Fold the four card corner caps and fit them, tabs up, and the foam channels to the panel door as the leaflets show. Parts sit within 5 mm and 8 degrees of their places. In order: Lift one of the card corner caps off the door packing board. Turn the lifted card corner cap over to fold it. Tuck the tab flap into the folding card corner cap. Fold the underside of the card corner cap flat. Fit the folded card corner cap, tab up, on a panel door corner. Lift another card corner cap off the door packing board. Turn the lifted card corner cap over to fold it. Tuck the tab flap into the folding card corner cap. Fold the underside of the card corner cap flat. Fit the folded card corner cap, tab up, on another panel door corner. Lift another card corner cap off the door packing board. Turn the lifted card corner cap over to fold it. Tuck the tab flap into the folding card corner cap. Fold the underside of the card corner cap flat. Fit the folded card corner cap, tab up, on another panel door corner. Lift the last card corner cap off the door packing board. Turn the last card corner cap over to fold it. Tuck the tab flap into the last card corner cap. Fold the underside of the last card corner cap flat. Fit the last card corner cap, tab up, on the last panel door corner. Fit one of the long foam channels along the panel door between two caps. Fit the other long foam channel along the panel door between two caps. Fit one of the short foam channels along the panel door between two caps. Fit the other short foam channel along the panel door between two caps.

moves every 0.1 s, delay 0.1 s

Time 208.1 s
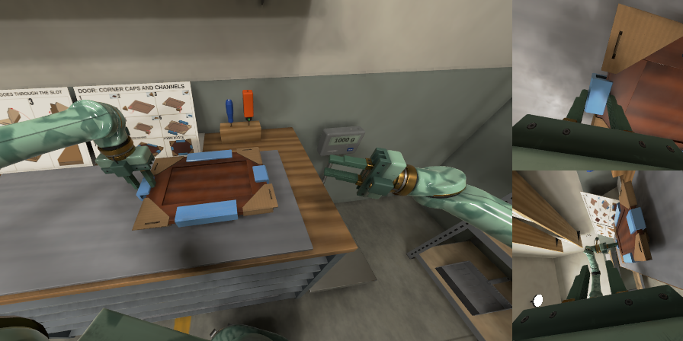C544 R541568321405500532500600500030e625564239 L416600333501600500599499513036e369542277 E512545

L507500501
L504500500
hold
L500499499
hold
hold
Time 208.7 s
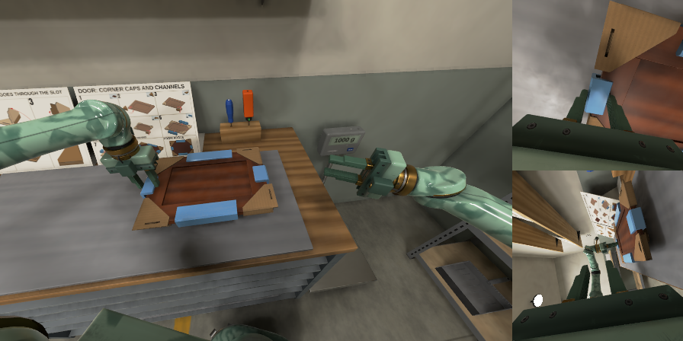C544 R541568321405500532500600500030e625564239 L418600333501600500599499513036e370542278 E512545

hold
hold
L500500500500500500520
hold
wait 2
L501500499501500496500
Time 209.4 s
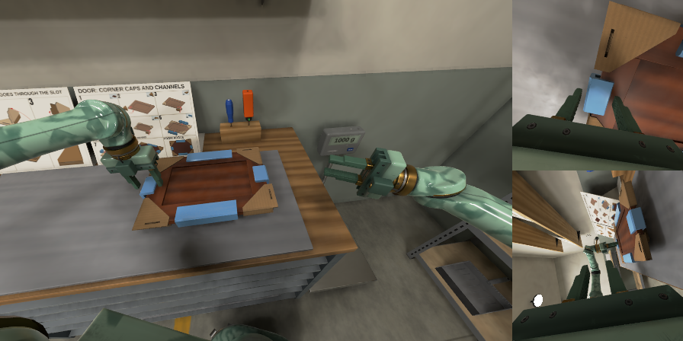C544 R541568321405500532500600500030e625564239 L418600333501600500599499513056e370542278 E512545

L503502500502501489500
L505502500502501488500
L507500501501500493500
L508499501
L509499501
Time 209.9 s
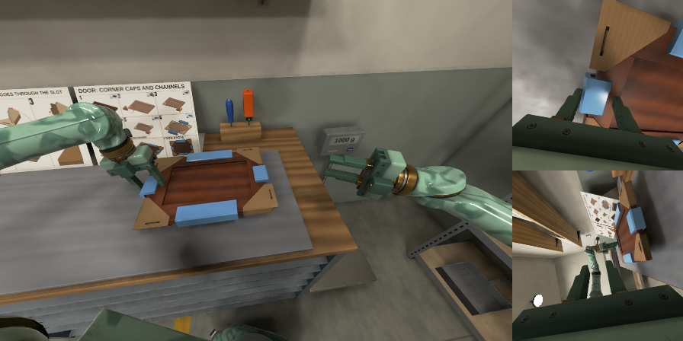C544 R541568321405500532500600500030e625564239 L421601334514599502598486513056e369542275 E512545

L507500501
L503499500
L500499499
L497498499
L495492499
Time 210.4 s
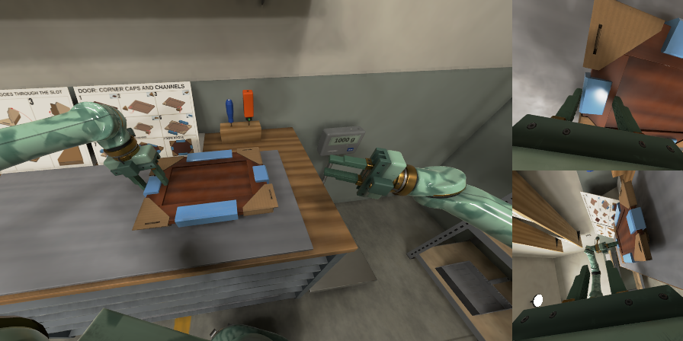C544 R540568321405500532500600500030e625564239 L422601334514599502598486513056e369542276 E512545

L495483499
L497482499
L499489499
hold
L500500500
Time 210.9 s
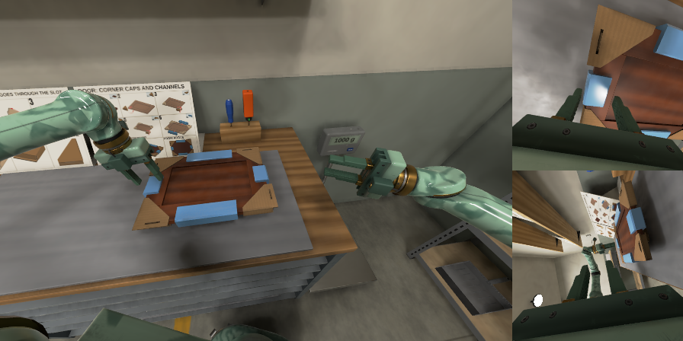C544 R541568321405500532500600500030e625564239 L420595333514599502598486513056e368541275 E512545

hold
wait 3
L512489503500500501500
L525478506500500502500
L537468509500500503500e520490533
L543462511499500504500e526483538
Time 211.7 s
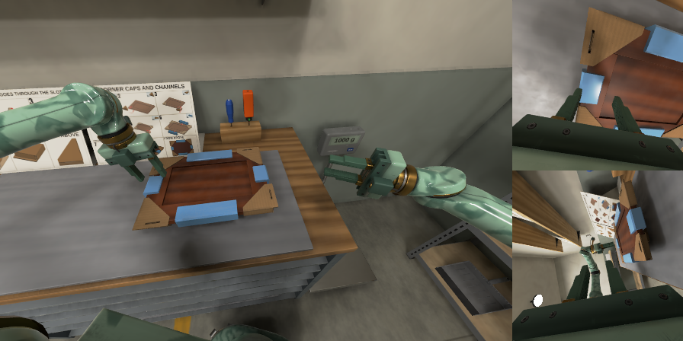C544 R541568321405500532500600500030e625564239 L427589335512599502598488513056e373539282 E512545

L545459511499500505500
L546459511499500504500
L546460511499500504500
L546460511499500504500
L538467509500500504500
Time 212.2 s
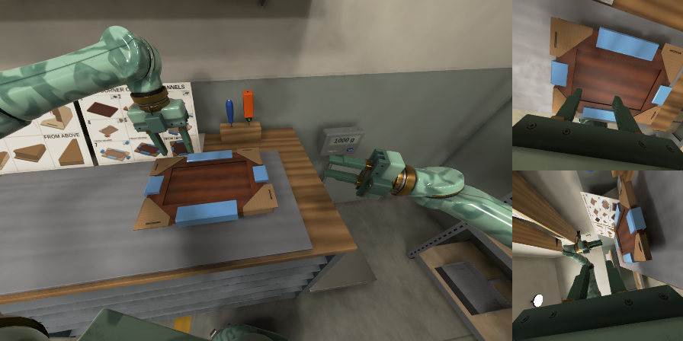C544 R541569321405500532500600500030e625564239 L451569341504600500599496513056e392527302 E512545

L529474506500500503500
L516485503
hold
hold
hold
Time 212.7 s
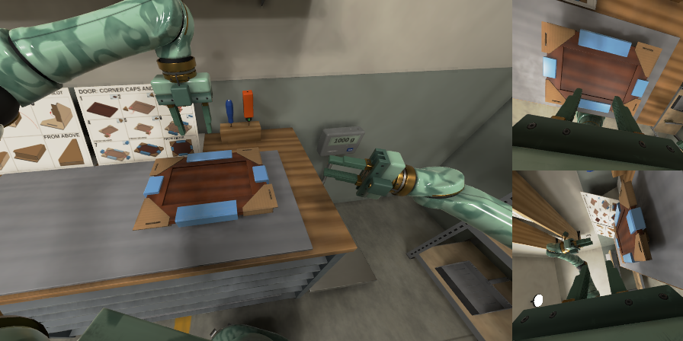C544 R541568321405500532500600500030e625564239 L461560343500600500599500513056e401521306 E512545

hold
hold
hold
hold
hold
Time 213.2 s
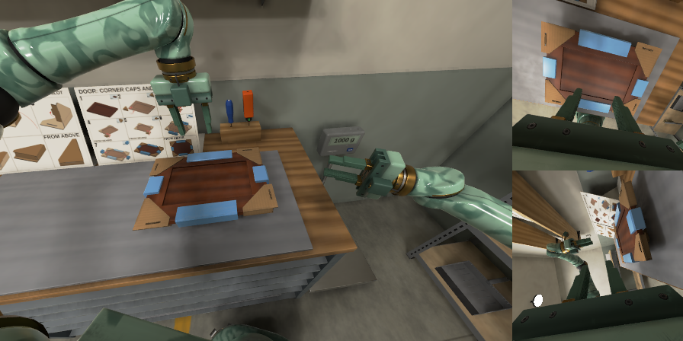C544 R541568321405500532500600500030e625564239 L461560343500600500599500513056e401522306 E512545

hold
hold
hold
hold
hold
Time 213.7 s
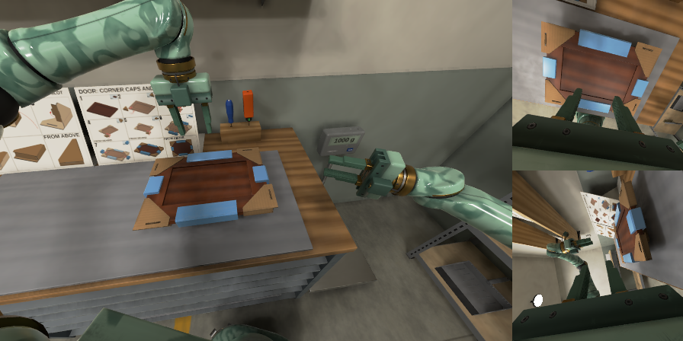C544 R541568321405500532500600500030e625564239 L461560343500600500599500513056e401522306 E512545

done
